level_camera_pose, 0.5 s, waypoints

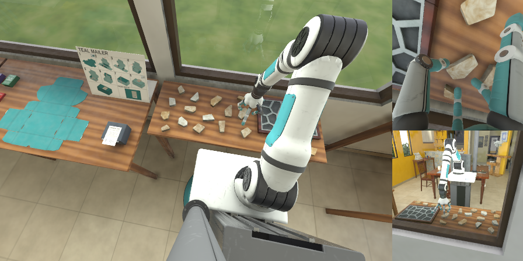R 324 826 494, 0 100 0, -75 0 66, 63, tips 0 -39 146, 112 -36 130, 23 32 146, -23 32 146, -112 -36 130. Base. Camera 894, 0 92 39, 100 0 0
R581706373500600500425500566063t500500500i500500500m500500500r500500500l500500500 B500500500

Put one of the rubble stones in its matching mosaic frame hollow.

R578712376500600500431500572063t500500501i502500499m501500501r500501501l498500499
